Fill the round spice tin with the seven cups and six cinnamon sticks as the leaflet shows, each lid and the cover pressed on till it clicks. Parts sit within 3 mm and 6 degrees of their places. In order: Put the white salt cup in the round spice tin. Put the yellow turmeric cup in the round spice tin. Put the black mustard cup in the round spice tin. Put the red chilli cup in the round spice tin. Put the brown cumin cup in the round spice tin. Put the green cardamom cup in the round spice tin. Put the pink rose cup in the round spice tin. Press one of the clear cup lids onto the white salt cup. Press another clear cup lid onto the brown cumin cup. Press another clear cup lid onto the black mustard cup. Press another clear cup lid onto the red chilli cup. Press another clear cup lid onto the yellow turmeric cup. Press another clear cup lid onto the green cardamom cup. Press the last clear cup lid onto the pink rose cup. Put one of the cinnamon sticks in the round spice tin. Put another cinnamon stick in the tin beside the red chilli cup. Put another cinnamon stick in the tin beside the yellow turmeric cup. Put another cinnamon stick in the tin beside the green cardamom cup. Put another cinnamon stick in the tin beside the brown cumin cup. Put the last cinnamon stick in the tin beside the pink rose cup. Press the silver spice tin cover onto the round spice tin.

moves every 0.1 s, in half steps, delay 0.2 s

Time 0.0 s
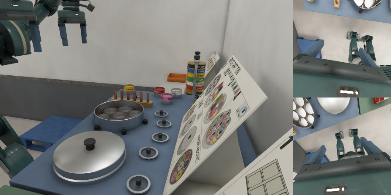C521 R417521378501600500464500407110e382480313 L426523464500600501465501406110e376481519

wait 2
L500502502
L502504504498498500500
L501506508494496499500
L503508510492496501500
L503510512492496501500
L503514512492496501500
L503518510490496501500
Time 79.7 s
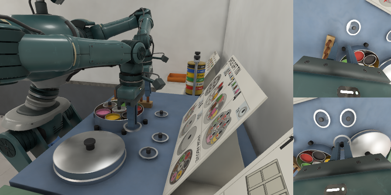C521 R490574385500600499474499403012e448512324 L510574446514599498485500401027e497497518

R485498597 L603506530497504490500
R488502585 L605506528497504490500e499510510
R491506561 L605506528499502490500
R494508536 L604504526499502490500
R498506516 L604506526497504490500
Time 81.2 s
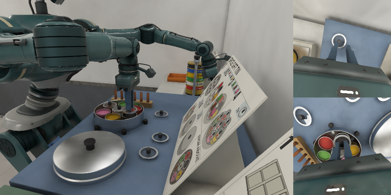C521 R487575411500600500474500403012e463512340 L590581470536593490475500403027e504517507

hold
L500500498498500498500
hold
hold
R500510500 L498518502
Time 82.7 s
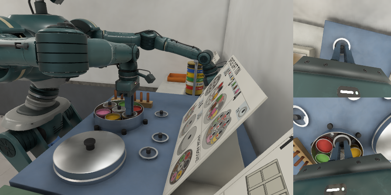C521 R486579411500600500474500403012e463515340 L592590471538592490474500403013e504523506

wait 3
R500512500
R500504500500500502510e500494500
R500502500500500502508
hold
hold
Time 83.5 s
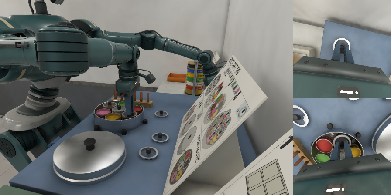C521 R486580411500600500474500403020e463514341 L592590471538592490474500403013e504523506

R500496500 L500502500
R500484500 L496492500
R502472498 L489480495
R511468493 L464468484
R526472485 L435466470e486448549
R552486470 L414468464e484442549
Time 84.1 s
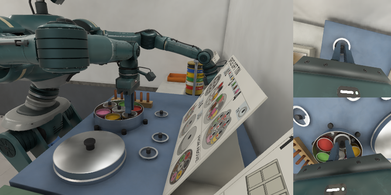C521 R487576411500600500474500403020e462512340 L590587470538592490474500403013e503519510

R574500454500500500506 L400474458500500502500
R585514441 L396482456
R588522436 L395484454
R570528436500500498500 L395486454
R549532439 L395486454500500502500e491472507
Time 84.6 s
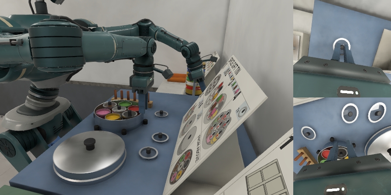C521 R504574399499600500474500403026e461514338 L566580459539592490474500403013e499507521

R529532455 L395488454e497474494
R513528477 L395488454e499478488
R505516493 L395490454e502478480
L395490454500500502500e505480472
R500502500 L397490454e506480462
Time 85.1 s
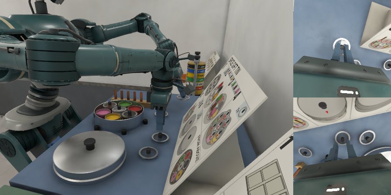C521 R514582388500600500474500403026e460518336 L538576446539592490474500403013e498500520

L396492456e507482455
L396492456e508482445
L398492456502500502500e509484437
L402496456e508486428
L410500459e506490428
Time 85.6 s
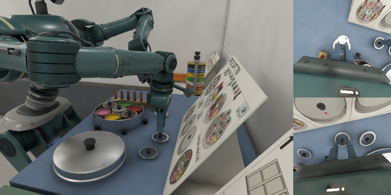C521 R514582388500600500474500403026e460518336 L510573434539592490474500403013e500495506

L435504472e504496444
L462508483e502500464
L483506492
hold
hold
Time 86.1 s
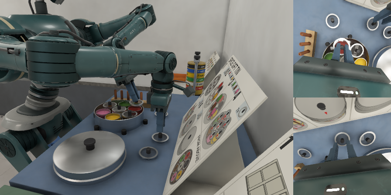C521 R514582388500600500474500403026e460518336 L492573426538592490474500403013e501494493

hold
R500516500 L500512500
R500530498 L498524502
R498534500 L498524502
R500524500 L498520500
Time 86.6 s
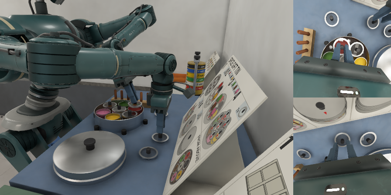C521 R514586388500600500474500403026e460520336 L492576426538592490474500403013e501495493

R500516500 L500516500
R500510500500500500473 L502514500
L504518500
R502504500 L504522500
hold
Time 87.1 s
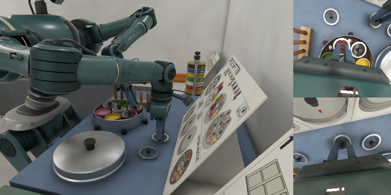C521 R513590388500600500474500403016e460522337 L491579425539592490474500403013e502497492

hold
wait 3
L502510500
L500504500500500504510
L500502500500500502508
hold
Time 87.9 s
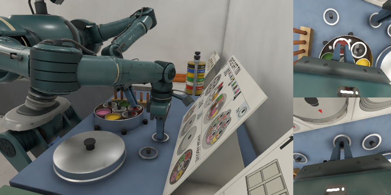C521 R514590388500600500474500403012e460522337 L491579426538592490474500403015e502498492

hold
L500496500
L500484500
R500500498 L504472502502500502500
R500488498 L516472504503500508500
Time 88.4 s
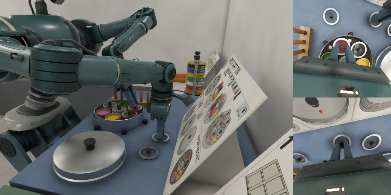C521 R514590388500600500474500403012e460522337 L491578426538592490474500403021e502497492

R498470500 L531480508504500517500
R487448505 L561496515505500523500e498508548
R473434511 L584514522507500527506e502524549
R454440519 L594530523508500531500e506536531
R435456525e484466484 L590538523508500531500
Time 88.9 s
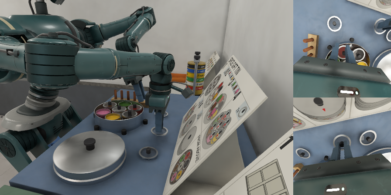C521 R511580389500600500474500403012e459517335 L503575429522597494474500403024e501498503

R414476532 L565536516507502527500
R401488539 L535528510506502521500
R394494544 L514514504
R398496545 L504504500502500502500
R413498542
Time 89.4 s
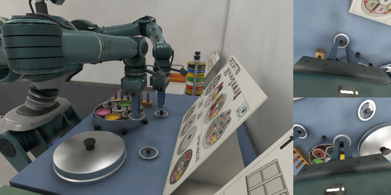C521 R488573398501600500474500403012e455511331 L518583433500600500474499404027e503506504

R429500540
R454508529
R478516516
hold
R498504502
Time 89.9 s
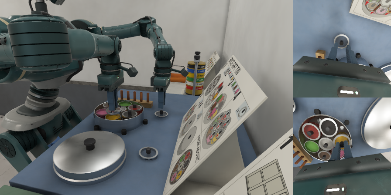C521 R472574407500600500474500403012e457511334 L518583433500600500474500404027e503506503

hold
hold
R498510500 L500518502
R498520500 L500536504
R498522502 L500538502
R500518500 L500526500
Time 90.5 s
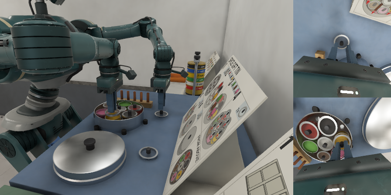C521 R471577407500600500474500403012e458513334 L518586433500600500474500404027e503508503

R500516500 L500514500
R500516500 L500508500500500500474
R500518500e502502500 L500506500
R500522500
hold
